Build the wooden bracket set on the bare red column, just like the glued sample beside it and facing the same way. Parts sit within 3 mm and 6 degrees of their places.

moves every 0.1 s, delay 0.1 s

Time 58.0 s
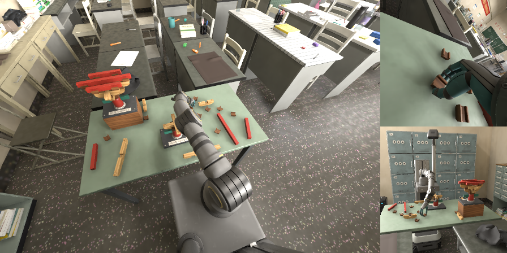C555 R500688423500600500560500580028t514520605i518561606m503561605e499608330 E483555

Ri500494499m501495499
hold
hold
R500493501
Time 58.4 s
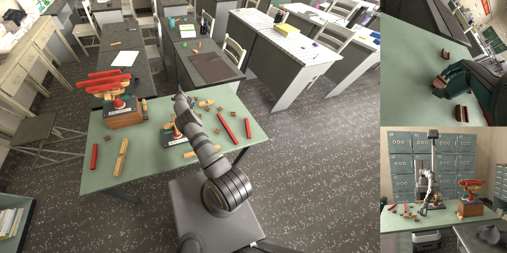C555 R500688423500600500560500580028t514520605i519560605m503560605e499608330 E483555

R500485501
R499475499500497500500
R498470495500493500500
R496467491500490500500
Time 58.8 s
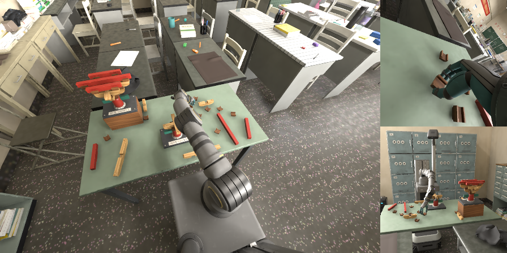C555 R500685423500600500560500580028t514519605i519560605m504560605e499605330 E483555

R494468489500490500500
R495477491500492500500
hold
hold
